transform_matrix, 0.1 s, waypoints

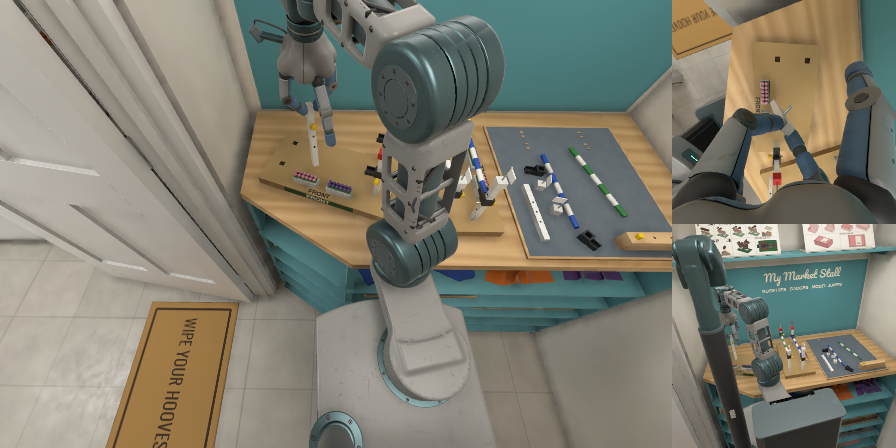R 552 186 246, 9 3 -100, 39 -92 1, 10, tips 0 -15 157, 104 0 152, 0 14 158, -104 0 152. Base. Camera 8 158 674, 50 -3 -87, -5 -100 0
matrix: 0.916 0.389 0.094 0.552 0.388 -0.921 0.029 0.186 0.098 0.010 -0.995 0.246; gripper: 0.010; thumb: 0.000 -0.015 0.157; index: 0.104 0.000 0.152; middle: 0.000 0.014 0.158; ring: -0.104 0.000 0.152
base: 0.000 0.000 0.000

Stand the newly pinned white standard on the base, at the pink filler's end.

matrix: 0.925 -0.134 0.354 0.593 -0.156 -0.987 0.032 0.214 0.345 -0.085 -0.935 0.226; gripper: 0.000; thumb: 0.000 -0.011 0.155; middle: 0.000 0.008 0.155
